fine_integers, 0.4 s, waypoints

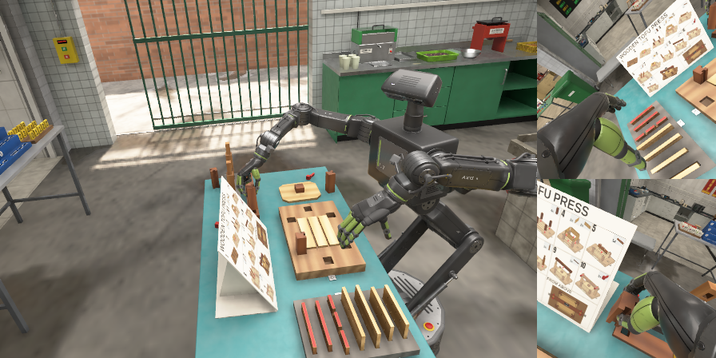R 601 -207 152, 7 33 -94, 98 -18 0, 23, tips 14 28 124, 24 66 125, 6 66 126, -10 41 57, -21 41 52. L 481 381 314, 0 0 -100, -94 34 0, 96, tips 15 12 123, 21 -106 124, 4 -106 125, -13 -107 122, -28 -104 102. Base. Camera 938 972 903, -29 -82 -49, -93 36 -6
60135,-20715,15168,-22277,-18529,-3946,2275,1358,2793,12390,2384,6558,12526,605,6578,12550,-951,4124,5718,-2144,4051,5170,48071,38123,31352,-18019,25711,54,9600,1506,1199,12309,2110,-10564,12424,402,-10618,12530,-1255,-10690,12154,-2815,-10437,10222,0,0,0

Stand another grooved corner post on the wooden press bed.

55910,-18851,15396,-17207,-22779,-3043,797,1705,4658,11838,2249,5566,12250,555,5515,12133,-1051,4224,5618,-2118,4075,5135,48075,38103,31359,-18023,25716,53,9600,1502,1197,12309,2112,-10564,12424,402,-10617,12530,-1257,-10691,12154,-2816,-10435,10223,13,13,1
